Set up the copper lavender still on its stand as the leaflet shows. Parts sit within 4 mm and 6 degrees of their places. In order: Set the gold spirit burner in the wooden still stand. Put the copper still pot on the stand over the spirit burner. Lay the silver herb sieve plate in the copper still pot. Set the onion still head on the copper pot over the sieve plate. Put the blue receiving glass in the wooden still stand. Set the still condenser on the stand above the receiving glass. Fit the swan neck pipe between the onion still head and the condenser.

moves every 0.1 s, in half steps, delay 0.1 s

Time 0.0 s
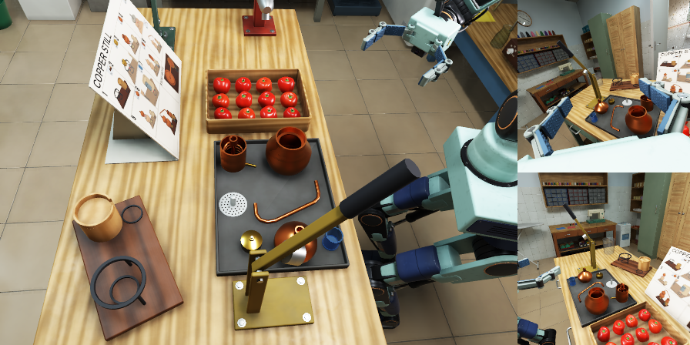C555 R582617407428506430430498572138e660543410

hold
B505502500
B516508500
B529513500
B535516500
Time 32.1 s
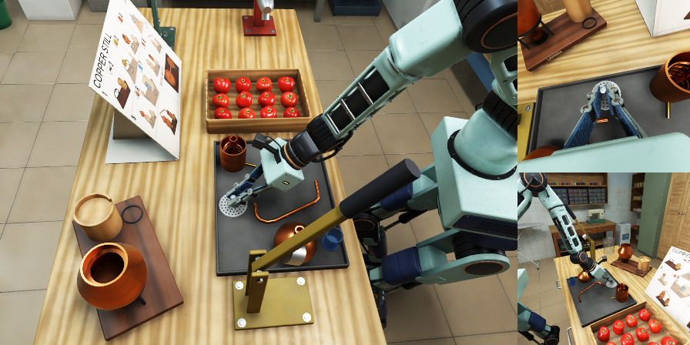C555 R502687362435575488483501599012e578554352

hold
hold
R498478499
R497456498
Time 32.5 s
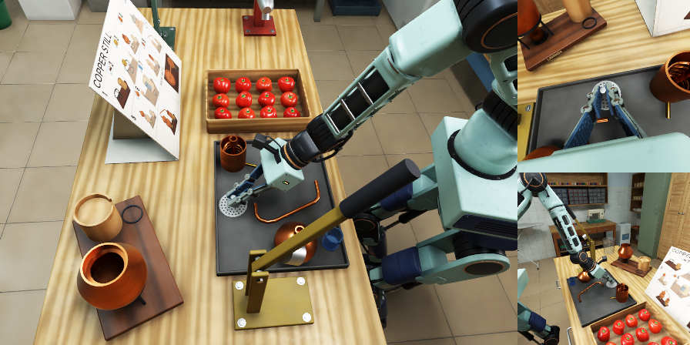C555 R502686362435575488483501599011e578554352

R491432492501498498500
R483418482
R471414470500498500500
R461418461499496502500
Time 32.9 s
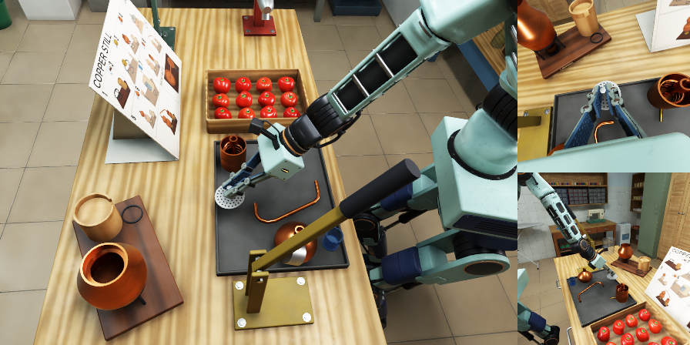C555 R499671359436576488482500598011e588544357

R449430449500494500500
R442442442500494500500
R438452437499494502500
R436458436499494502500
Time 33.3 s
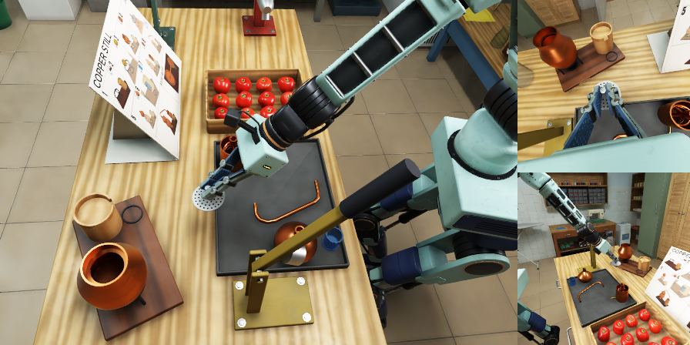C555 R486655346436576485478500597011e592540368

R433460434499494502500
R432460431499494502500
R434462428497492501500
R436462429497492501500e456536506
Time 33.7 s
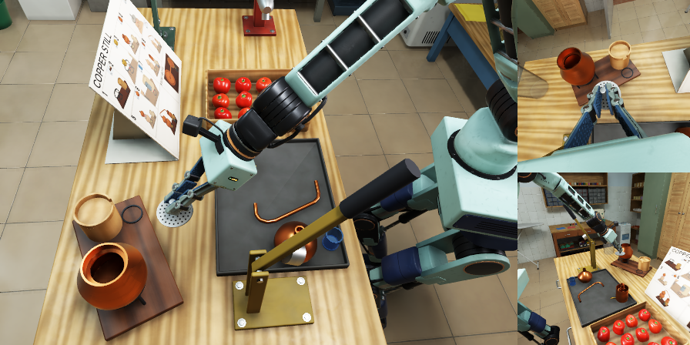C555 R473647333437576483474500597011e585544374

R433460430499492502500e456540491
R436462429499492502500e455544486
R435466434499494502500e453550480
R439472436499494502500e453554473
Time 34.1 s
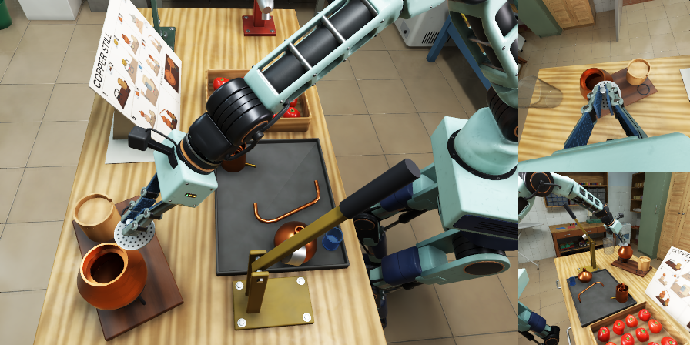C555 R459639318438576479469501595011e575553374

R449498447e461552471
R462524462500496504500
R481536478
R494534491
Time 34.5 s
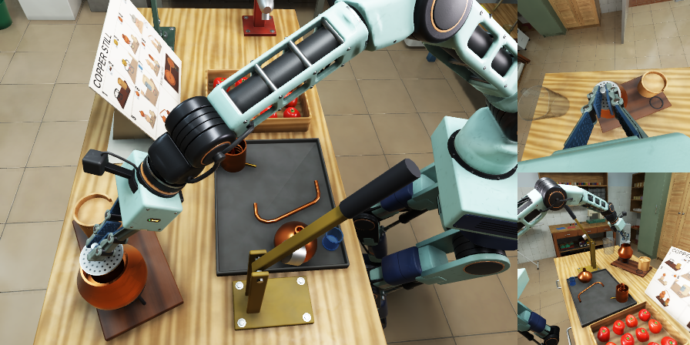C555 R449641308438575477466501594011e565567368

R498520499
hold
hold
hold
hold
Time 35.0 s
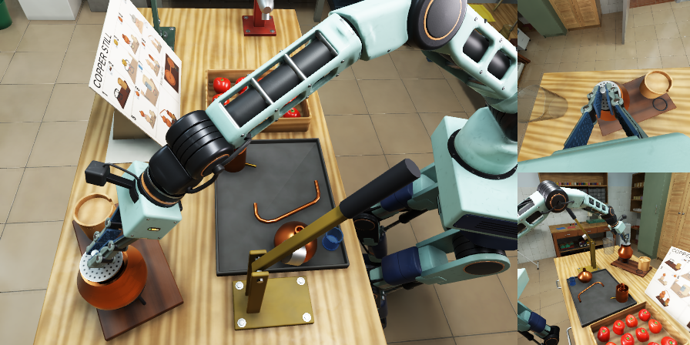C555 R448644308438575477466501594011e564568368

R502508501
R502514501500502500500
R502518501
R501516498
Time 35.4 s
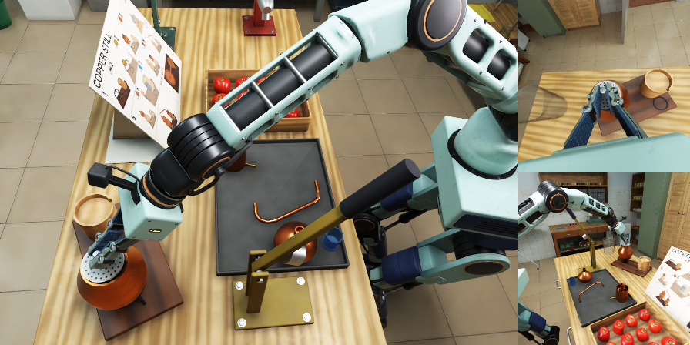C555 R449646308438575477466501594011e564568367

R500518500
R500516500
R500516500
R501514498
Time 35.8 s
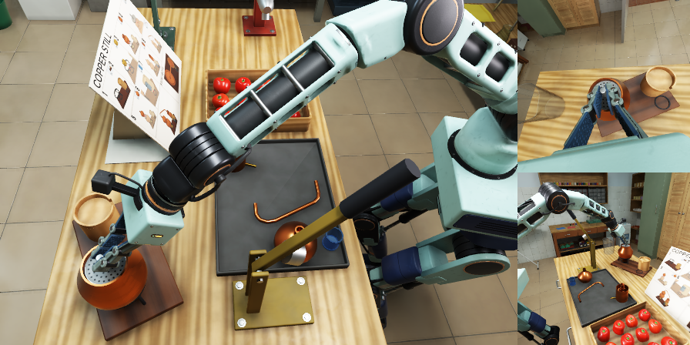C555 R449650308438575477467501594011e563569367

R501510498
hold
hold
R500502500501500498514
hold
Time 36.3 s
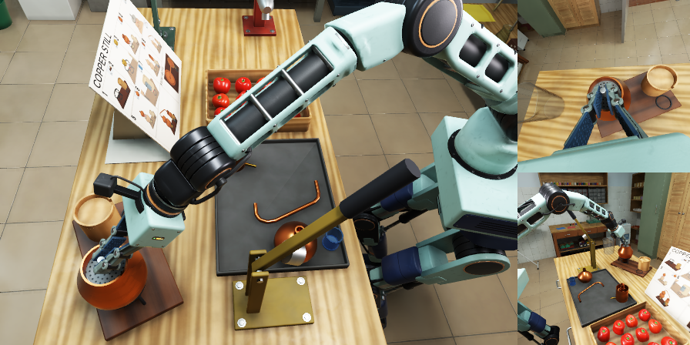C555 R449651307438575477466501594011e563570366

hold
hold
R500500500
hold
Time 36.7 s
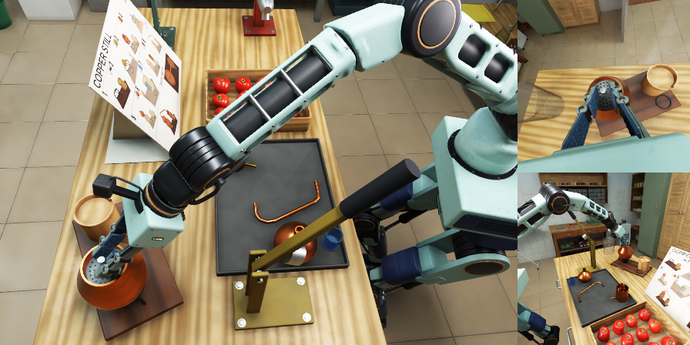C555 R449651308438575478466500594025e563570366

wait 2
R510480504
R521460508500498500522
R543444518500494500500
R562448525500490500500
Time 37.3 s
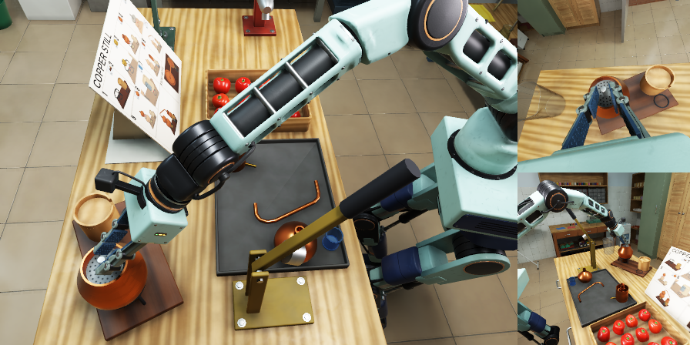C555 R452646309438575477465500594032e567562370

R580466531500486500500
R594490535501480498500
R597506537501478498500
R599514538501478498500
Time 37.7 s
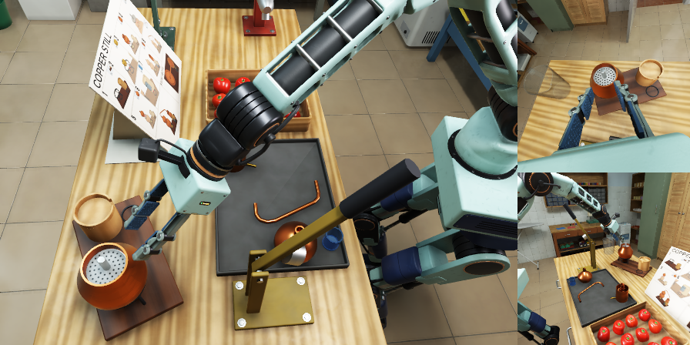C555 R470640316441575470454499589047e580549382

R598516535500476496500
R596516534500476496500
R597516537499476497500
R600516537499476497500
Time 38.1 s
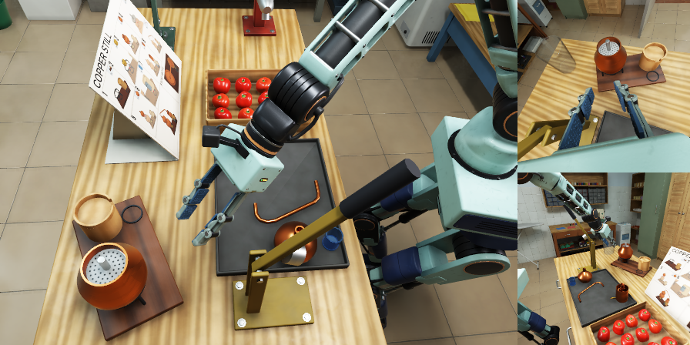C555 R489642323446575462442499581047e587544393

R598516535499476497500
R598518535499476497500
R597516537499476497500
R599516538501474498500e550526593
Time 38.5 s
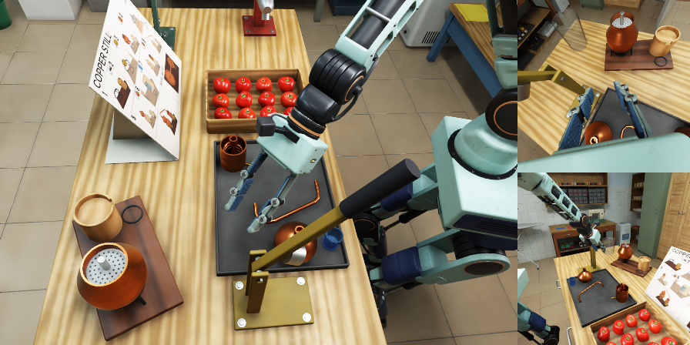C555 R511646331454576454429499570047e598543411

R597514537500476500500
R596520532499476497500
R581538525499478497500
R561554512499482497500
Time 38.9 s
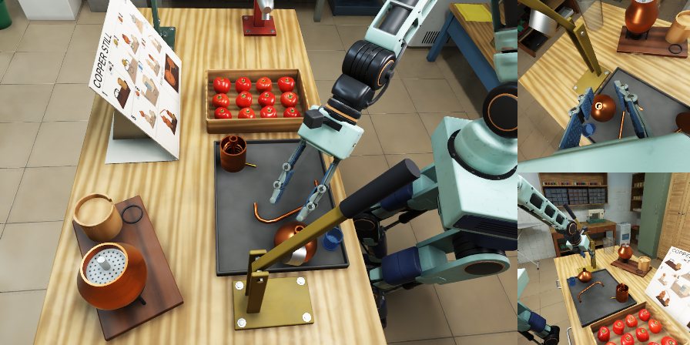C555 R532650339462576447418499557047e610548429

R532554499499490497500
R510544492
R500524493
hold
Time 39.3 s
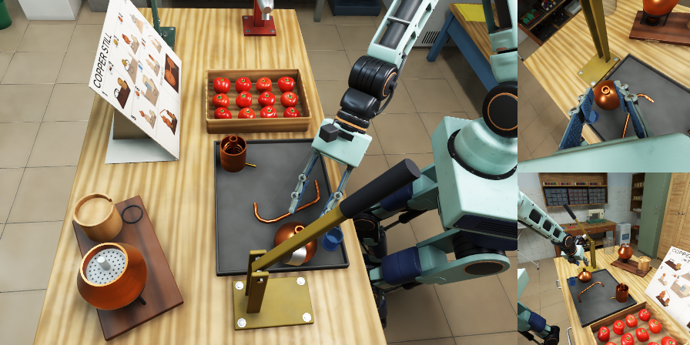C555 R540661339468576444413500550048e606552431

hold
hold
hold
R495516497
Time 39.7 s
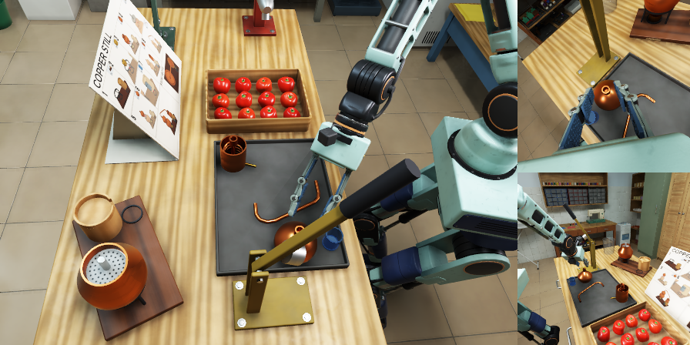C555 R540661339468576444413500550047e606552431

R493530493
R490536489
R492534490
R495528492
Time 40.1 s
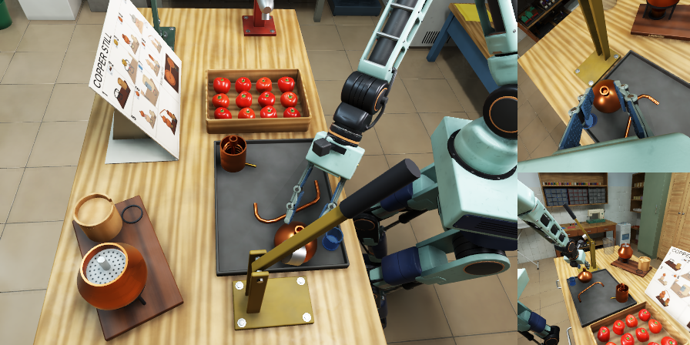C555 R539668338468576444413500550047e600552427

R496520495
R497508498
hold
hold
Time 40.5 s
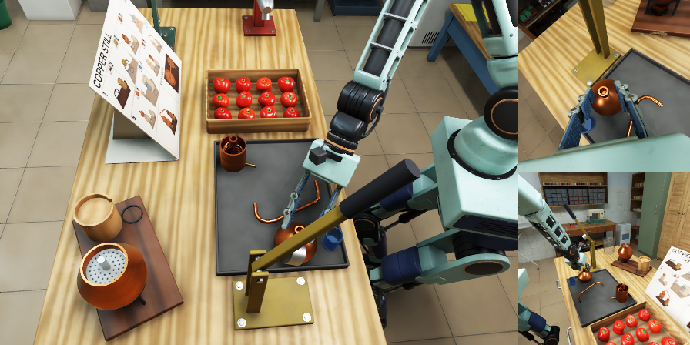C555 R538671337468576444413500550047e595552422

R500500500500500500460
R500502500500498500460
R500500500500498500460
R500500500500500500460
hold
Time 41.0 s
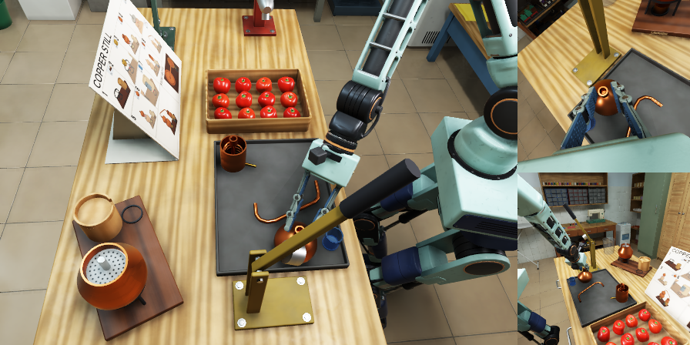C555 R538671337468576444413500549021e595552423

hold
hold
hold
R500478500
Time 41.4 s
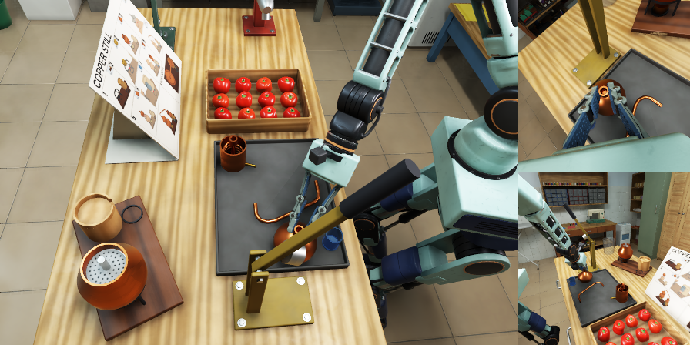C555 R538671337468576444413500549020e595552423

R496452500
R484426499500504500500e543500536
R469412497497506501500e541496528
R449410494497510501500e528494513
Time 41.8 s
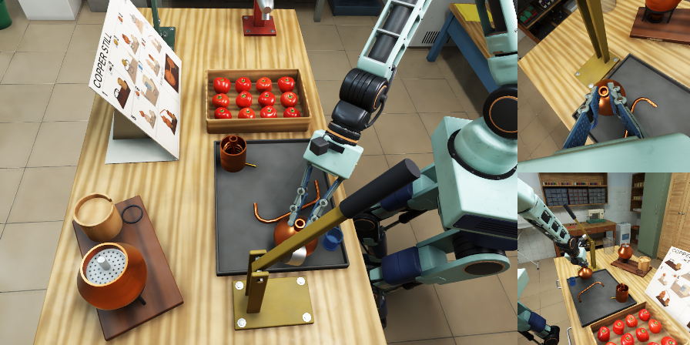C555 R536662337467577445414500551020e602552428

R432420493499514502500e506494494
R414436491499518502500e485490474
R405452490499520502500e472486459
R399460491499522502500e464486449
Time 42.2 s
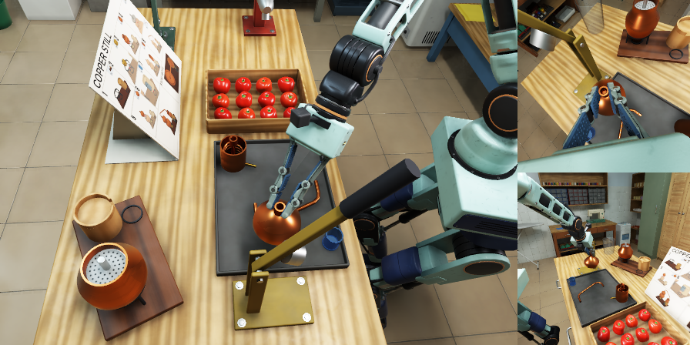C555 R522645335462577448419500559020e604550427

R399464491499522502500e461488445
R398466493501522503500
R397466492501522503500
R397466487501524503500
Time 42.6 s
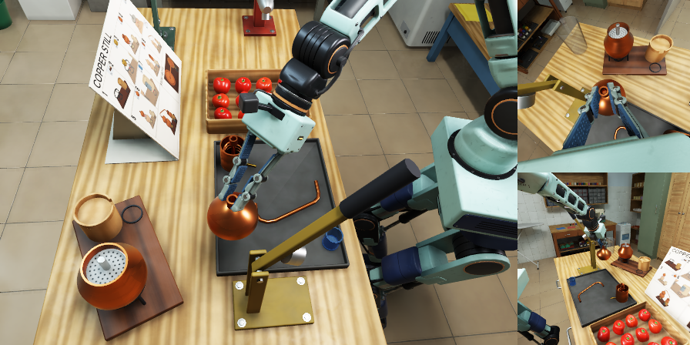C555 R500637333455577454429501571020e594548416

R398466481501524503500
R402466472501524503500
R404466466501524503500
R408466454501522503500
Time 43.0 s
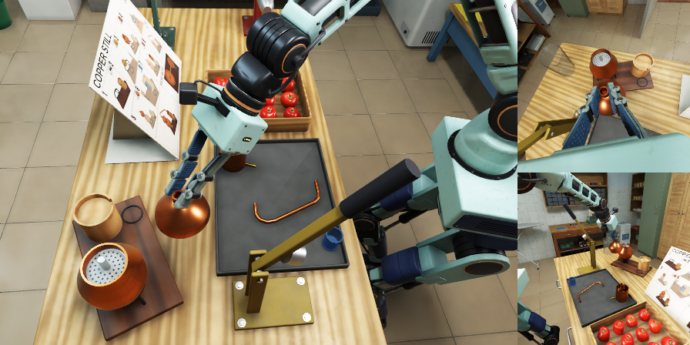C555 R478629329448577463443501582020e583550403

R412464445501522503500
R419468437501522503500
R425476434500520504500
R442502442500516504500
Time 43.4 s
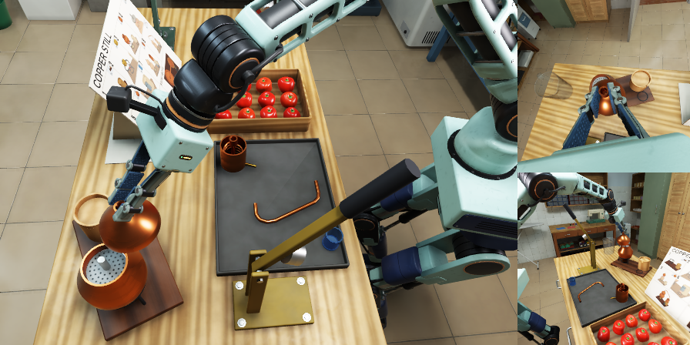C555 R459622317443577472457501590020e571558385

R460526458501512503500
R476538478
R491538492501502503500
R497524501
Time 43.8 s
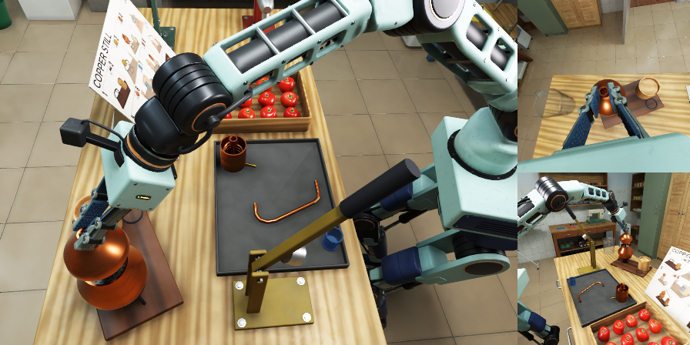C555 R449627308440577477465500594020e564567372

hold
hold
hold
R501500498
hold
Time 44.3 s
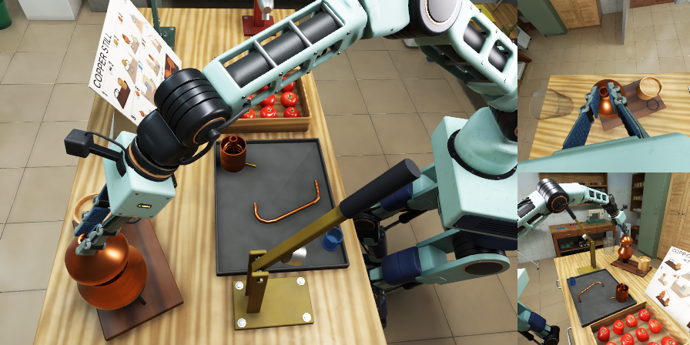C555 R449629308440577477465500594020e564567372

hold
hold
R499506502
R499512502499502502500
R500514500
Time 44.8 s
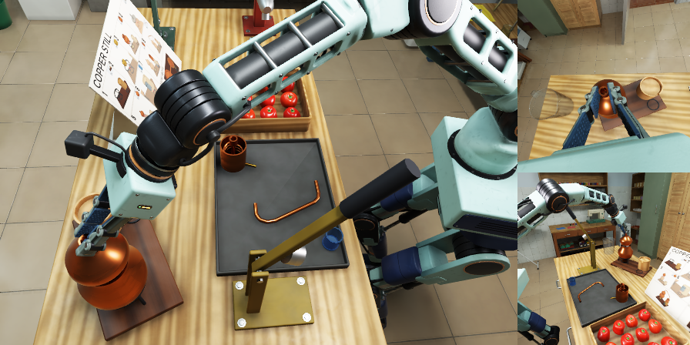C555 R449630308440577477465500594020e564567372

R503512499
R502514501
R499514502
hold
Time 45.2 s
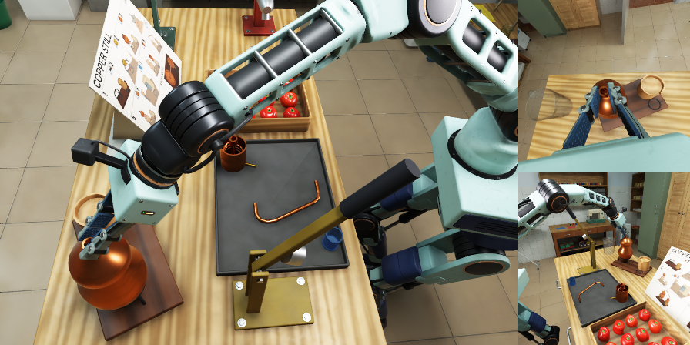C555 R449633308439576478466500594020e564567372

hold
hold
R500502500500500500514
hold
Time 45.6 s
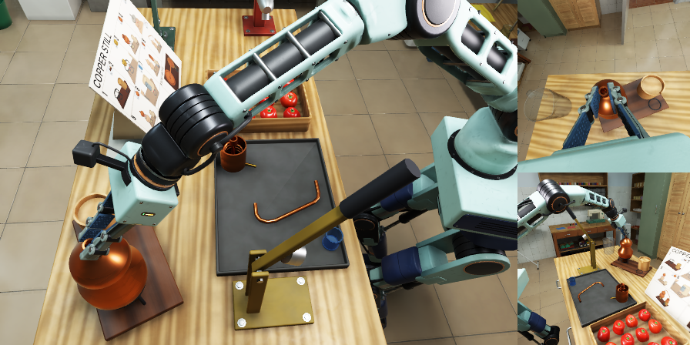C555 R449634308439576478466500594020e564568372

hold
hold
hold
hold
R513482506
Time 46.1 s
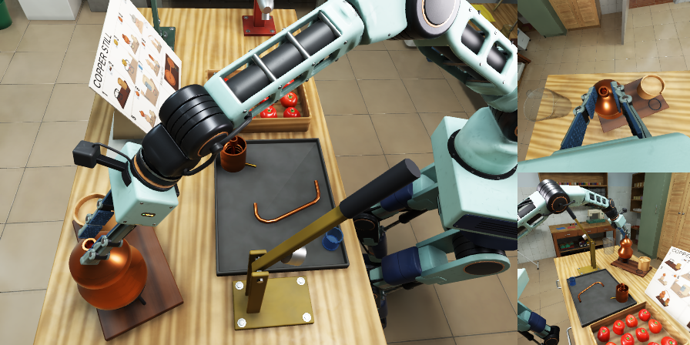C555 R449634308439576478466500594034e564568372

R526468514501504498530
R551476532499512497500
R572504547499518494500e560426514
R583522556499522494500e567426506
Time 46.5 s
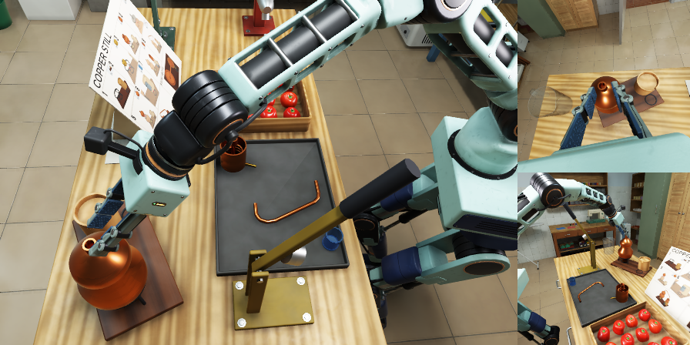C555 R457630313439577481471501596048e572556375

R586528559500524496500e564436500
R585536560501526494500
R584534558500526493500
R585534556500526493500
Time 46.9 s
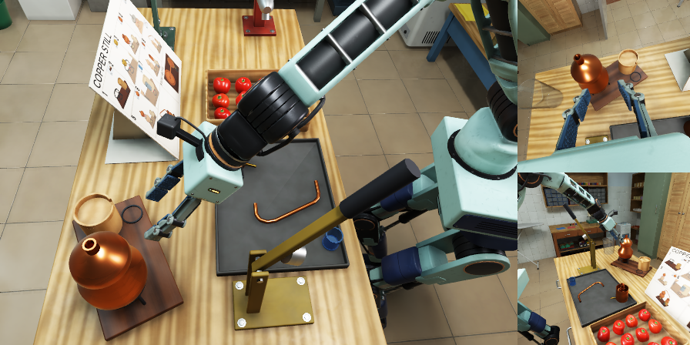C555 R473636324438578490487502599064e583545375

R585534556500526493500
R585536556501526491500
R584534555503524492500
R586536551501526494500
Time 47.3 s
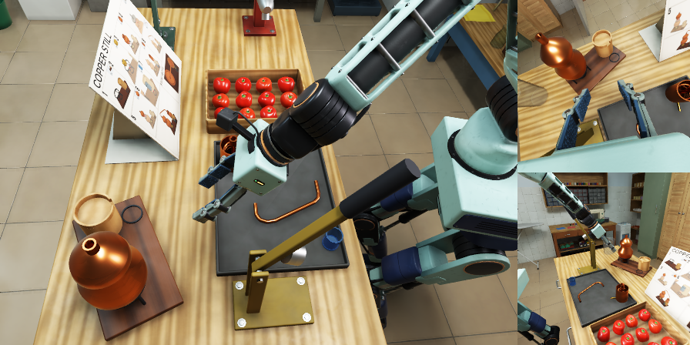C555 R492644337441581501506503600064e596537372

R590536545500526493500
R594536535501526494500
R596536527501526494500
R598536514500526496500
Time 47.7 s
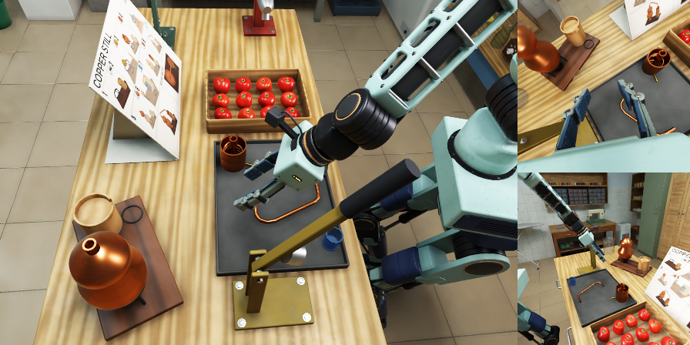C555 R515652348446583513528503596064e607532369

R599536503502526497500
R599534489502526497500
R599534477502524497500
R597532469501524498500
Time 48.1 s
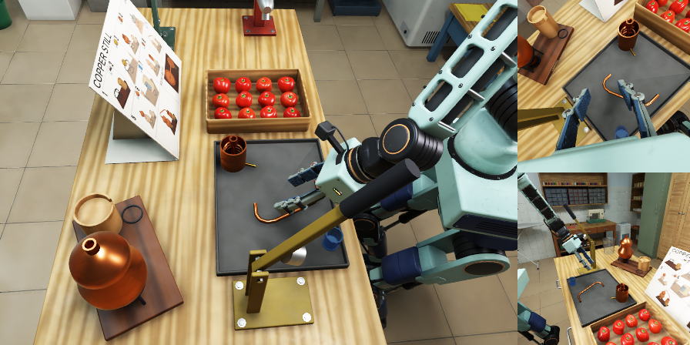C555 R534659348451584522544502590064e611531366

R595530461501522498500
R589528456501520498500
R579528457503518499500
R551534471502512497500
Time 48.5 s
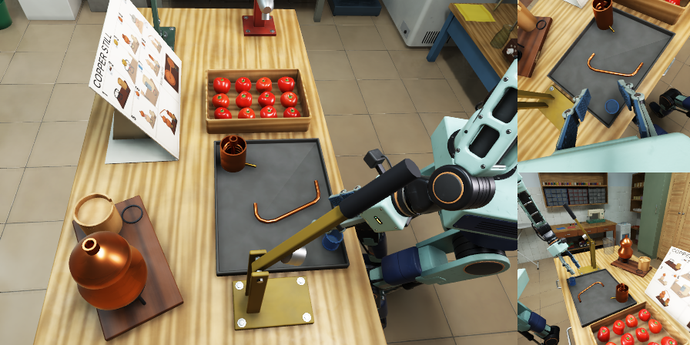C555 R555665341455584531559502581064e611532358

R523534486499506497500
R508522495
hold
R501502498501500498500
